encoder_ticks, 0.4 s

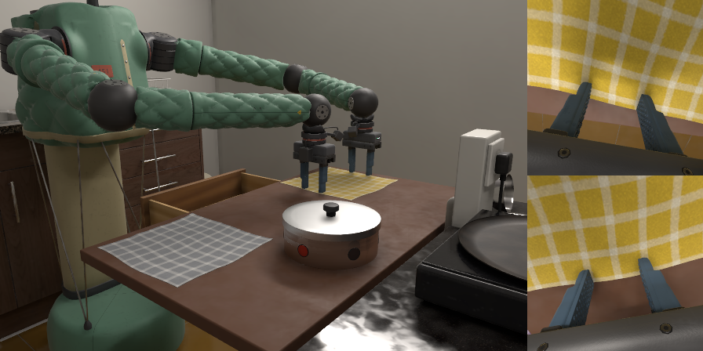R joints 77 7 -87 72 77 -87 -22, 856 164 795, 0 0 -100, 100 -6 0, 50. L joints 72 51 -79 85 79 -85 -59, 871 396 796, 0 -1 -100, -100 5 0, 50. Torso joints 620. Base. Camera 1535 -809 1146, -64 72 -26, 75 66 -2
2923,2130,1055,2863,2921,1063,1800,50,2866,2625,1146,3014,2943,1083,1371,50,620,0,0,2048

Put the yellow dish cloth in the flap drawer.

2920,2128,1054,2860,2919,1066,1798,50,2861,2623,1145,3010,2941,1087,1370,50,620,0,0,2048
